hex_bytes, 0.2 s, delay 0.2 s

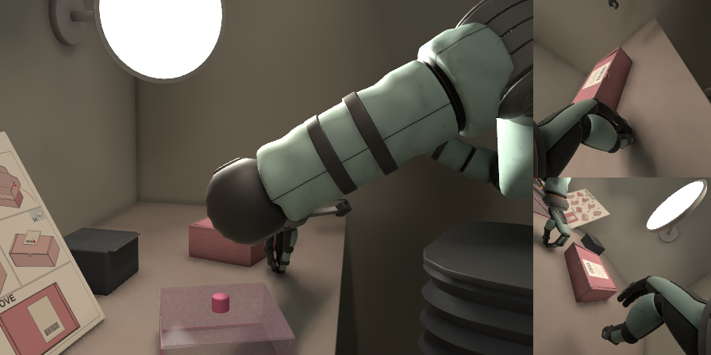R 148 209 1207, -34 94 -7, -92 -35 -17, 43, tips 13 12 105, 18 67 105, 4 68 105. L 34 325 917, 0 100 0, 43 0 -90, 0, tips 13 -34 104, 18 -48 105, 3 -44 105. Base. Camera 1120, 0 17 98, 100 -3 0

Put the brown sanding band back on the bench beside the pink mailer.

80080080080080080074E8008008008008008008008008008127F07E3800800800FFF800800800800800800800800800800800800
